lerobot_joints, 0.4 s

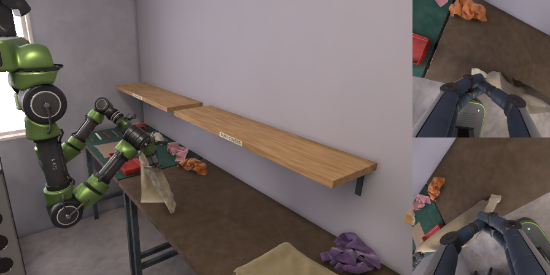R joints -1 -4 136 43 -80 131, 495 -109 1047, 42 22 -88, -43 -81 -40, 0, tips 0 -1 145, 12 2 146, -12 5 147. L joints 3 1 135 47 -96 113, 505 143 1056, 46 -11 -88, 17 -96 21, 0, tips 0 3 143, 12 -5 147, -12 -1 144. Torso joints 648. Base. Camera -35 -1285 1607, 52 79 -33, 83 -55 0
{"right_j1.pos": -1.1, "right_j2.pos": -3.9, "right_j3.pos": 136.4, "right_j4.pos": 43.3, "right_j5.pos": -80.4, "right_j6.pos": 130.5, "right_grip.pos": 0, "right_thumb_x.pos": 0.0, "right_thumb_y.pos": -0.6, "right_thumb_z.pos": 144.8, "right_index_x.pos": 11.5, "right_index_y.pos": 1.7, "right_index_z.pos": 145.7, "right_middle_x.pos": -11.5, "right_middle_y.pos": 4.9, "right_middle_z.pos": 146.7, "left_j1.pos": 2.8, "left_j2.pos": 1.4, "left_j3.pos": 135.3, "left_j4.pos": 47.0, "left_j5.pos": -95.6, "left_j6.pos": 113.5, "left_grip.pos": 0, "left_thumb_x.pos": 0.0, "left_thumb_y.pos": 2.9, "left_thumb_z.pos": 143.3, "left_index_x.pos": 11.5, "left_index_y.pos": -4.6, "left_index_z.pos": 147.3, "left_middle_x.pos": -11.5, "left_middle_y.pos": -1.3, "left_middle_z.pos": 144.0, "t1.pos": 647.7, "forward.pos": 0.0, "left.pos": 0.0, "turn_left.pos": 0.0}

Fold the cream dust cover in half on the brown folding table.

{"right_j1.pos": -3.8, "right_j2.pos": 5.8, "right_j3.pos": 138.8, "right_j4.pos": 39.9, "right_j5.pos": -94.4, "right_j6.pos": 125.6, "right_grip.pos": 0, "right_thumb_x.pos": 0.0, "right_thumb_y.pos": 21.9, "right_thumb_z.pos": 130.4, "right_index_x.pos": 11.5, "right_index_y.pos": -14.9, "right_index_z.pos": 136.7, "right_middle_x.pos": -11.5, "right_middle_y.pos": -15.0, "right_middle_z.pos": 136.4, "left_j1.pos": 1.8, "left_j2.pos": 5.6, "left_j3.pos": 139.0, "left_j4.pos": 44.4, "left_j5.pos": -96.8, "left_j6.pos": 122.6, "left_grip.pos": 0, "left_thumb_x.pos": 0.0, "left_thumb_y.pos": -17.2, "left_thumb_z.pos": 131.0, "left_index_x.pos": 11.5, "left_index_y.pos": 16.4, "left_index_z.pos": 135.9, "left_middle_x.pos": -11.5, "left_middle_y.pos": 11.4, "left_middle_z.pos": 137.0, "t1.pos": 647.7, "forward.pos": -0.2, "left.pos": 0.0, "turn_left.pos": 0.0}
